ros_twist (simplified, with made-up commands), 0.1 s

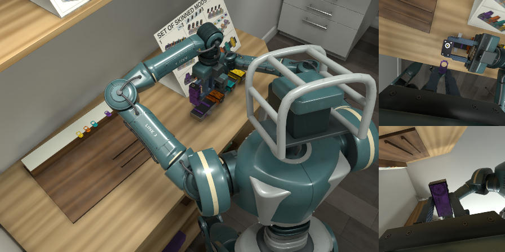R 441 112 985, -57 82 0, -82 -57 1, 37. L 390 90 1059, 0 2 -100, 56 -83 -1, 17. Base. Camera -337 350 1876, 58 -15 -80, -29 -96 -3

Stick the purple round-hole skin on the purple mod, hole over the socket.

right_twist: {linear: {x: 0.000, y: 0.000, z: 0.000}, angular: {x: 0.00, y: 0.00, z: 0.00}}
right_gripper: {position: 0.000}
left_twist: {linear: {x: 0.079, y: 0.057, z: -0.023}, angular: {x: -0.02, y: -0.01, z: 0.04}}
left_gripper: {position: 0.015}
cmd_vel: {linear: {x: 0.000, y: 0.000}, angular: {z: 0.00}}
